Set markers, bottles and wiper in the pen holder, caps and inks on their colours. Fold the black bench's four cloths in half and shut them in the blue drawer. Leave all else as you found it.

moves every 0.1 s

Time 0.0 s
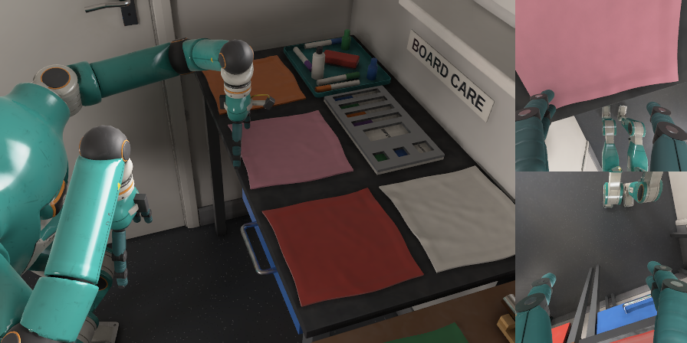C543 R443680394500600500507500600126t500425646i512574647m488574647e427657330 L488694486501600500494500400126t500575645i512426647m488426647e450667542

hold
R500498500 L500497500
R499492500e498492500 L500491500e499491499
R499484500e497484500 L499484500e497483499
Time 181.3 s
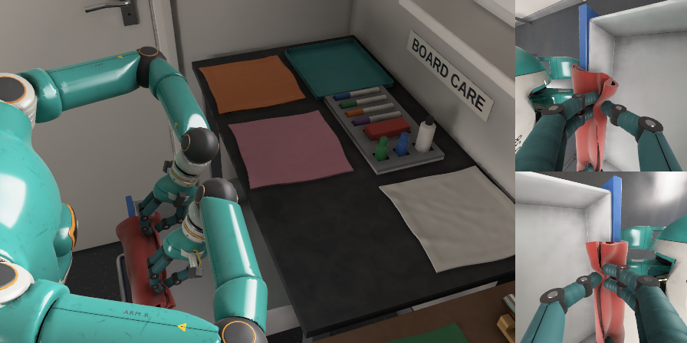C543 R455708394452586485418450473001t500492643i512510646m488510646e493655329 L444708430452587484583550526003t500508642i512489646m488488646e435653504

R507510502 L506510502
R506510502 L506511502
R506511502 L506511502
R506511502500500501500e500502502 L506511502500500501500
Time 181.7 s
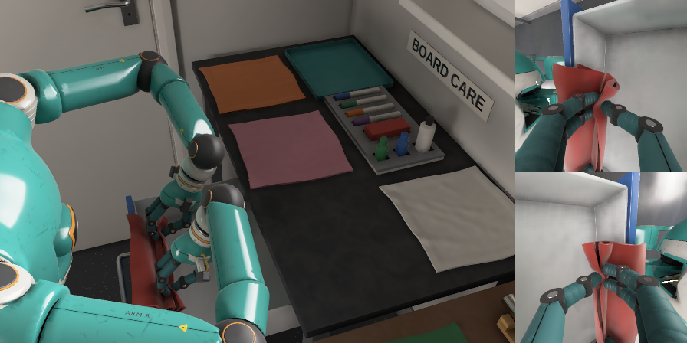C543 R458713395452586485418449473001t500492643i512510646m488510646e492657329 L447713431452586485582550526003t500508642i512489646m488488646e435655503

R505511502 L506511502
R505511502500500501500t500516492 L505511502500500502500
R505512502499500502500 L505511501
R505512501 L505511501499500501500
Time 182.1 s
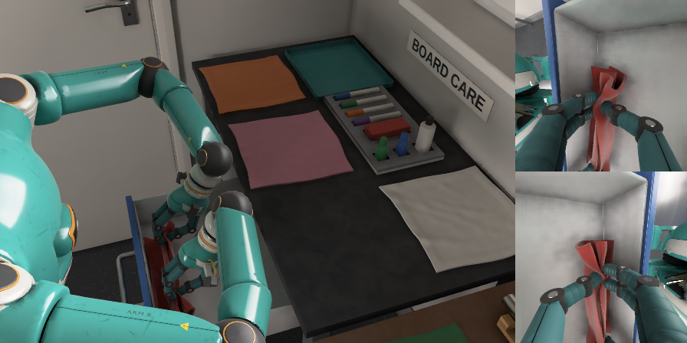C543 R461718395450585484419447474001t500492643i512510646m488510646e492659331 L449718431450585484581552526003t500508642i512489646m488488646e436658502

R505510501500500501500 L505511502499500501500
R504509502500500501500i500483492 L504510501500499501500
R503508501 L503507501500500501500t500484492
R502505500500500501500 L503504501
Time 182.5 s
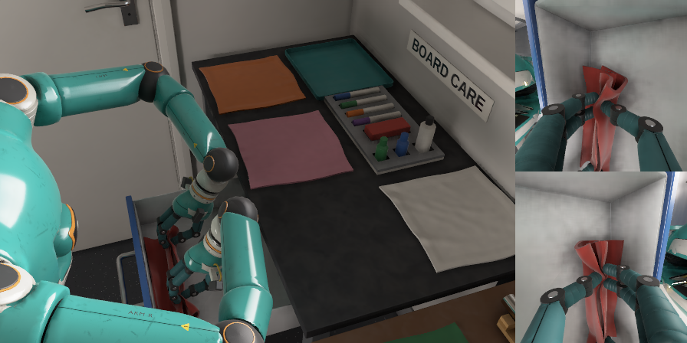C543 R462722396449584483420446474001t500492643i512510646m488510646e491661332 L451722432448584484580554526003t500508642i512489646m488488646e436661501

R501502500 L501502500
L500501500
hold
hold
R502502501499500501500 L502501501499500501500
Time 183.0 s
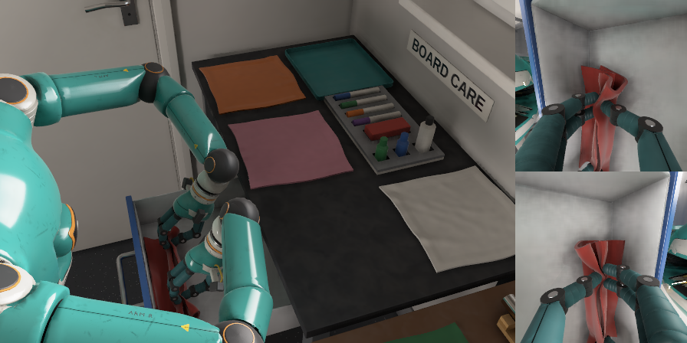C543 R462722396448584483420446474001t500493643i512510646m488510646e491662332 L451722432448584484580554526003t500508642i512489646m488488646e436661500

R504503501499500502500 L504503501499500502500
R505504502499500502500 L505505502499499503500i500516492
R506505502499500503500 L506505502499500503500
R507505502499500504500 L507504502499500503500
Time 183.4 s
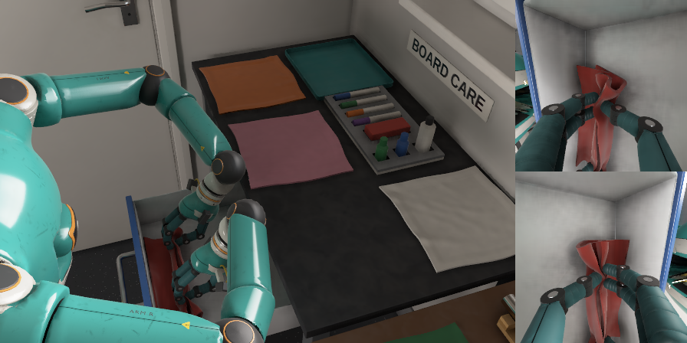C543 R464724397445582482422442475001t500493643i512510646m488510646e491663334 L453724433445582482578558525003t500508642i512489646m488488646e437662499

R507504502499500503500 L507504502499500503500
R507503502 L507504502500500502500
R508502502 L508502502
R509501503 L508501503
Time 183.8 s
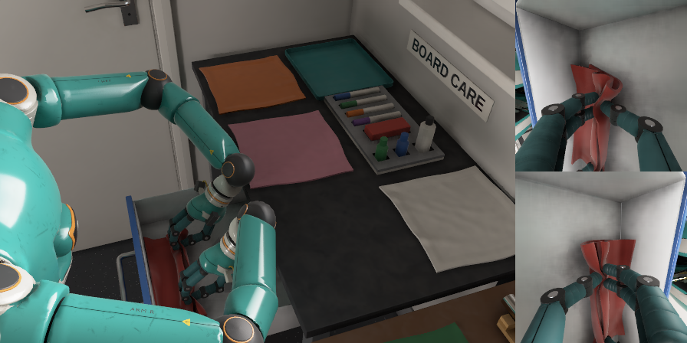C543 R468725397443580481424440476001t500493643i512511646m488510646e491664336 L456725434443580482576560524003t500508642i512489646m488488646e439663497

R508501503 L508500503
R507501502 L508500502
R507500502 L507500502
R505500502 L505500502
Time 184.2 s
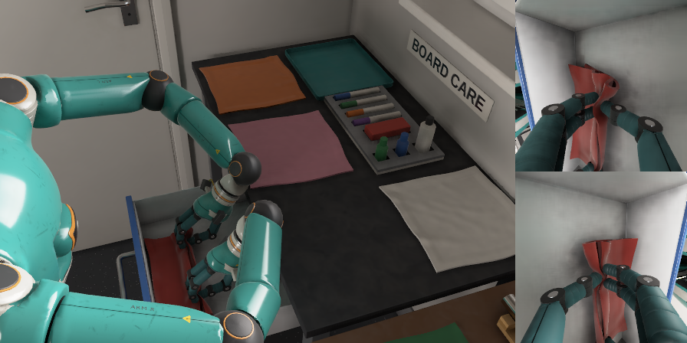C543 R471725399443580481424440475001t500493643i512511646m488510646e491664338 L459725435443580482576560525003t500508642i512489646m488488646e440663496

R503500501 L503500501
R502500500 L502500500
R501500500
hold
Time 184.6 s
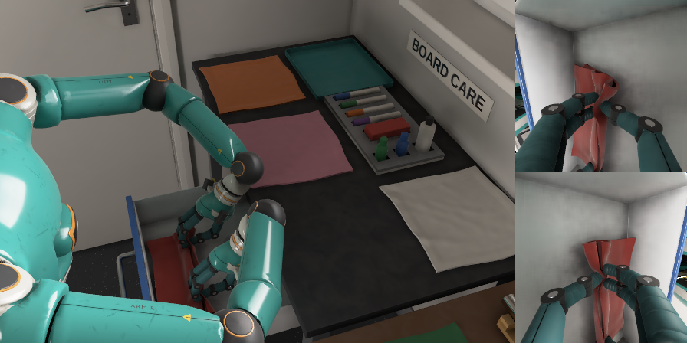C543 R472725399443580481424440475001t500493643i512511646m488510646e491664338 L460725435443580482576560525003t500508642i512489646m488488646e440663495

hold
R502500501 L502500501
R504501501 L504500502500500499500
R505501502501500499500 L505501502
R506500502501500498500 L506501502500500498500
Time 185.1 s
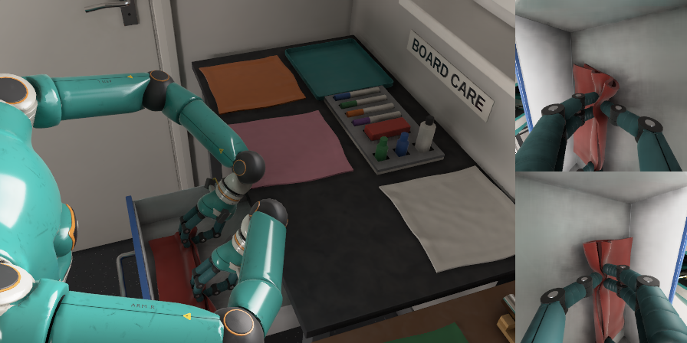C543 R473726400443580482424441475001t500493643i512511646m488510646e491664339 L462725436444580482577559525003t500508642i512489646m488488646e440663495

R507500502500500498500 L506500502501500498500
R506501502500500498500 L507500502501500498500
R506501501 L506501502
R505501501501500499500 L505501501500500499500
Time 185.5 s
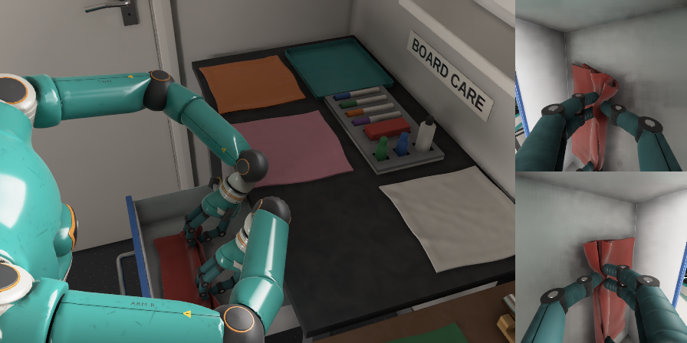C543 R476726400446582482422443475001t500493643i512510646m488510646e491664340 L465726436446582483578557525003t500508642i512489646m488488646e441662494

R504500501 L504500501
R503500501500500499500 L503500501500500499500
hold
hold
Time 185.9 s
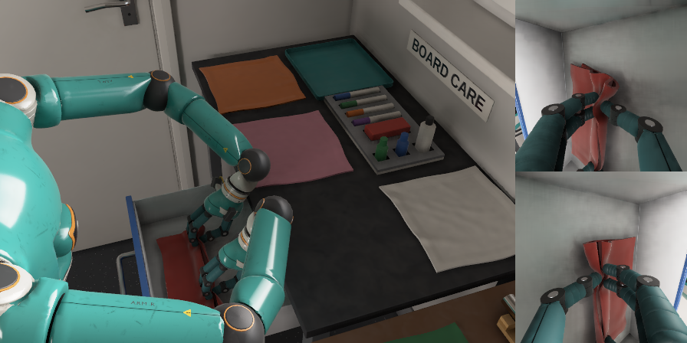C543 R478726401447583483421444474001t500493643i512510646m488511646e491664340 L466726437447583483579556525003t500508642i512489646m488488646e441662494

hold
R500500500t500515492m500485493
Rt500514493i500484493m500486494
Rt500512494i500486494m500487495 Lt500489495i500512494m500513494
R500499500t500505498i500492497m500493497 L500499500t500492497i500509496m500510496
Rt500495502i500502500m500502500 Lt500494498i500508497m500509497
R501499500t500491503i500505500m500505501 L501499500t500499500i500504498m500504498
R501499500t500491503e501496500 L501499501t500506502i500499499m500499499
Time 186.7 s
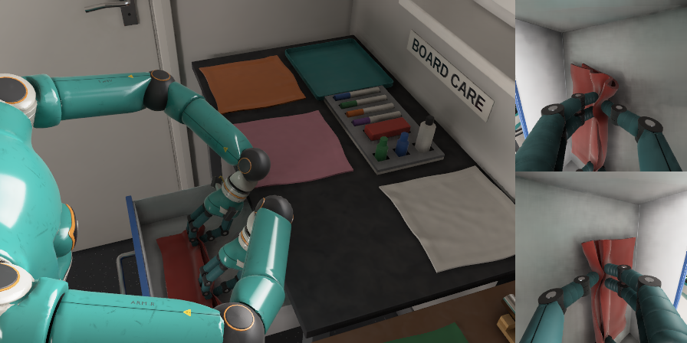C543 R478725401447583483421444474009t500486645i512513647m488513646e491663340 L466725437447583483579556525004t500509643i512488646m488488647e441662494

Rt500493502i500504500 Lt500508503i500497500m500497500
Rt500498500i500501500 Lt500508502i500496500m500497500
Li500497501
Rt500499499i500502500m500503499 Lt500504500i500496500m500496500
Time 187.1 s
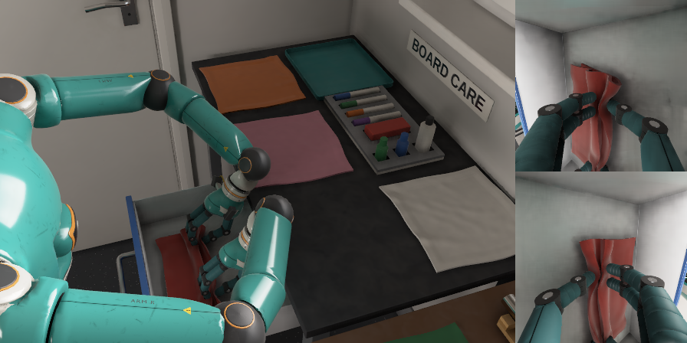C543 R478725401447583483421444474015t500483646i512515647m488515647e491662340 L466725437447583483579556525016t500517645i512485646m488485646e441662494

R500499500m500503500 L500499500i500497500
hold
Rt500499500m500501500
Rt500497500i500504500m500503500 Lt500503500i500497500m500497500
Rm500503500
R501499500t500495500i500506500m500506500 L501499500t500505500i500495500m500495500
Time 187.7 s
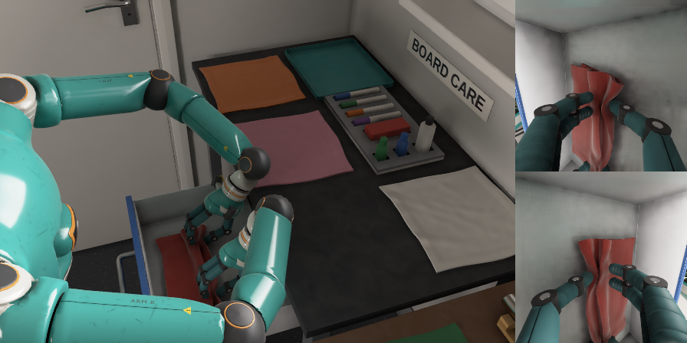C543 R478725401447583483421444474023t500479645i512520647m488519647e491662340 L466725437447583483579556525024t500521645i512481646m488481646e441662494

R501498500i500504500m500504500 L501498500
Rt500494500i500505500m500506500 Lt500505500i500494500m500494500
R500499500i500504500 L500499500
R501497501500500499500t500495500i500505500m500505500 L501497500501500499500t500505500i500495500m500495500
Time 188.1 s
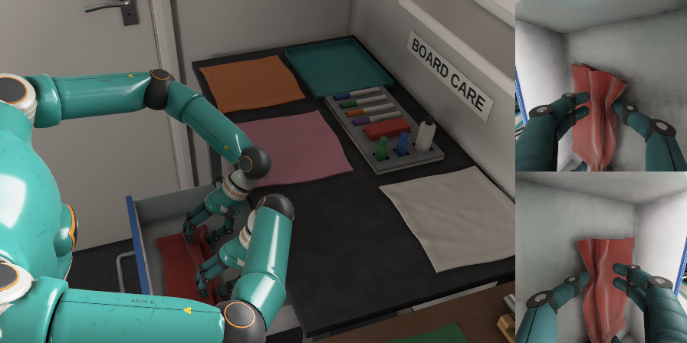C543 R478724401447583483421444474034t500474645i512525647m488525647e491662340 L466724437447583483579556525034t500526645i512475646m488475646e441661494

R502495501501500498500 L502495500501500498500t500503500
R503493501501500497500 L503493501501500497500t500503500i500497500m500497500
R504490501501500497500t500499500 L504490502501500497500
R505488501501500496500t500499500i500501500m500501500 L505488502501500496500
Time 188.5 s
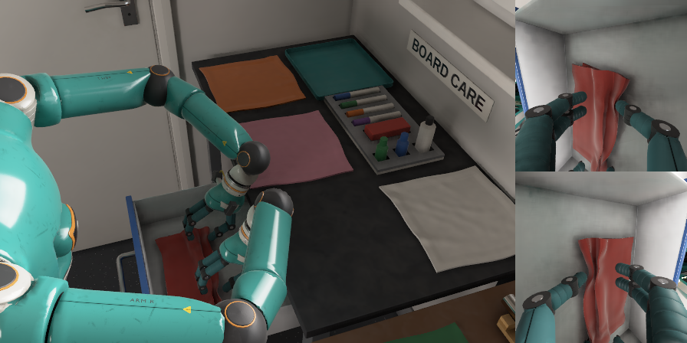C543 R479721401450585484419447474040t500471645i512528647m488528647e492660339 L468721438450585484581553526042t500530645i512472646m488471646e441659495

R505488501501500496500t500499500i500501500m500501500 L505488501501500496500t500501500i500499500m500499500
R505487502502500495500t500498500i500502500m500502500 L505487501502500495500t500501500i500499500m500499500
R504485501502500494500 L504485502502500494500
R503482501502500493500 L503482501502500493500t500501500i500499500m500499500
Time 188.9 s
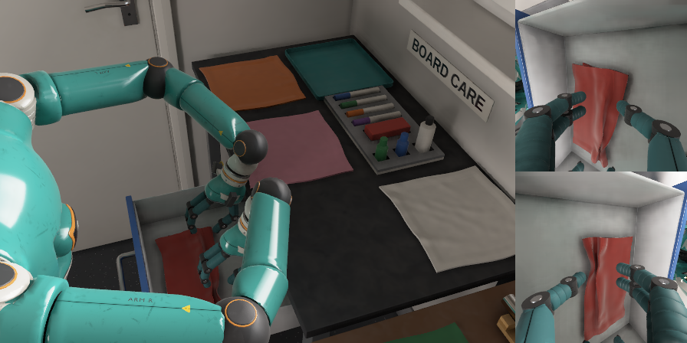C543 R482715402457589486415455472043t500469645i512530647m488530647e493656337 L470715438457589486585545527043t500531645i512471646m488471646e441655497

R502480501502500492500 L502479501502500492500i500499500m500499500e498482507
R502479500503500491500t500499500i500501500m500501500 L501478500503500491500t500501500i500498500m500499500e497480508
R502478500503500490500e502480492 L501478500503500490500t500501500m500499500
R502479500503500491500t500499500i500501500m500501500 L501479500503500491500t500501500m500499500
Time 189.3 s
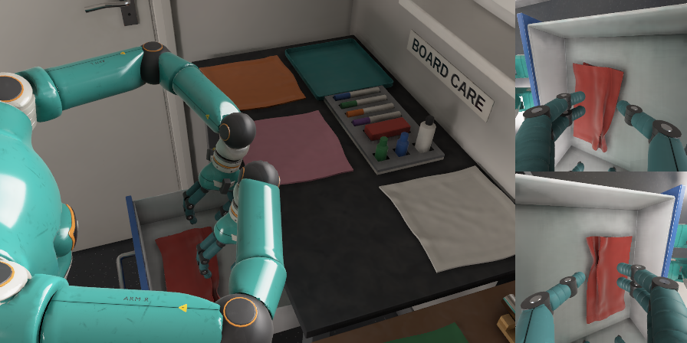C543 R483706402470595490410468471045t500468645i512531647m488530647e494648334 L471706438470595490590532529045t500532645i512469646m488470646e440647500

R501481500502500492500t500499500i500501500 L502481501502500492500t500501500m500499500
R501484500502500494500m500501500 L501485501502500494500
R501488500502500496500 L500489501501500496500
R500493500501500497500 L501493500501500497500
